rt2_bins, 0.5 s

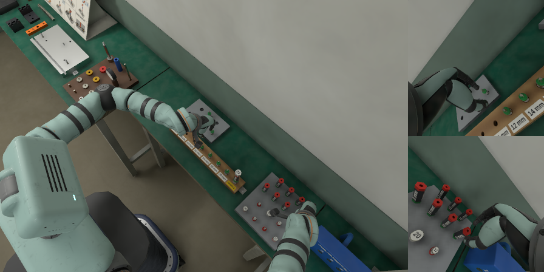R 600 -404 903, 0 0 -100, 100 0 0, 19, tips 13 17 104, 13 61 105, 5 37 63. L 589 26 904, 0 0 -100, -100 1 0, 17, tips 13 -18 105, 13 -60 105, 6 -37 62. Base. Camera 245 -326 1836, 31 33 -89, 72 -69 0

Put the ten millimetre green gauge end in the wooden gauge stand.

0 128 128 128 128 128 128 195 128 128 128 128 128 128 128 128 128 159 136 103 128 128 128 200 128 128 128 128 128 128 128 128 128 128 128 128
